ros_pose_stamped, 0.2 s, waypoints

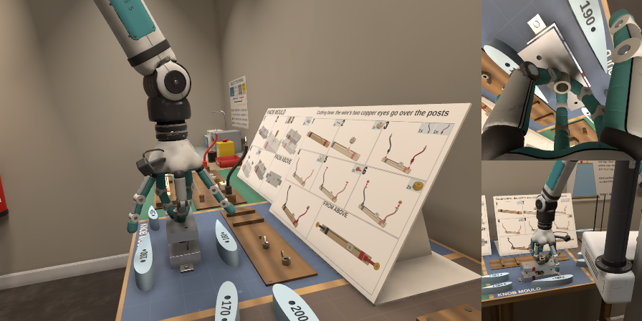R 444 311 83, -2 4 -100, -29 96 4, 17, tips 0 -16 145, 90 -29 145, 10 14 146, -10 13 146, -97 -31 142. Base. Camera 555 -287 284, 3 98 -17, 100 -4 -7
pose: {position: {x: 0.4443, y: 0.3113, z: 0.0829}, orientation: {x: 0.144, y: -0.989, z: -0.020, w: 0.006}}
gripper: {position: 0.0173}
thumb: {thumb_x: 0.0000, thumb_y: -0.0164, thumb_z: 0.1451}
index: {index_x: 0.0897, index_y: -0.0293, index_z: 0.1448}
middle: {middle_x: 0.0099, middle_y: 0.0137, middle_z: 0.1464}
ring: {ring_x: -0.0097, ring_y: 0.0135, ring_z: 0.1458}
little: {little_x: -0.0966, little_y: -0.0314, little_z: 0.1422}
base: {forward: 0.0000, left: 0.0000, turn_left: 0.000}

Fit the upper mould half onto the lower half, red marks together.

pose: {position: {x: 0.4436, y: 0.3109, z: 0.0786}, orientation: {x: 0.144, y: -0.989, z: -0.020, w: 0.006}}
gripper: {position: 0.0024}
thumb: {thumb_x: 0.0000, thumb_y: 0.0056, thumb_z: 0.1302}
index: {index_x: 0.0904, index_y: -0.0293, index_z: 0.1449}
middle: {middle_x: -0.0059, middle_y: -0.0064, middle_z: 0.1294}
ring: {ring_x: 0.0050, ring_y: -0.0037, ring_z: 0.1309}
little: {little_x: -0.0993, little_y: -0.0322, little_z: 0.1403}
base: {forward: 0.0001, left: -0.0001, turn_left: 0.000}
